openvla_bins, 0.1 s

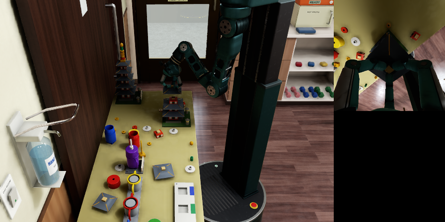R 30 -130 1725, 1 81 58, 97 -15 19, 17, tips 0 -16 136, 14 8 136, -16 9 136. Base. Camera 1808, -1 -82 -57

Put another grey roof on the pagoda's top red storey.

130 133 127 128 128 128 4 128 128 128 128 128 128 128 128 128 128 128 128
